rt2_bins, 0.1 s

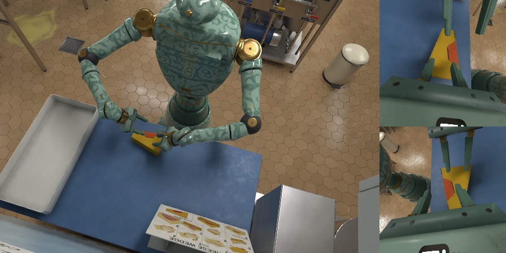R 426 -128 127, -21 64 -74, 98 19 -11, 60. L 457 -48 93, -2 -67 -74, -100 5 -1, 40. Base. Camera 911 184 1292, -44 -8 -90, -31 95 7

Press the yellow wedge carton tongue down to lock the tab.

0 129 123 140 128 128 129 117 128 135 142 128 128 128 103 128 128 128
